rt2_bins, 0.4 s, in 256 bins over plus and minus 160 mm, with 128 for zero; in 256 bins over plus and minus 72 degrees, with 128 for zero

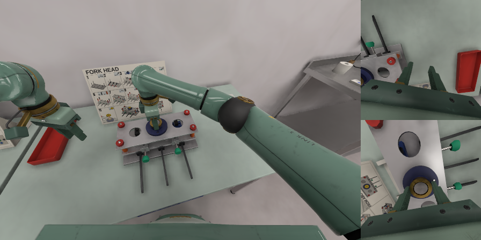R 479 111 145, 0 0 -100, -98 -22 0, 53. L 365 363 205, -1 0 -100, 15 99 0, 40. Base. Head 0 49. Camera 133 1 553, 66 0 -75, 0 -100 0

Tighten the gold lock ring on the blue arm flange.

0 128 128 128 128 128 61 155 128 128 128 128 128 128 162 128 128 128 128 128
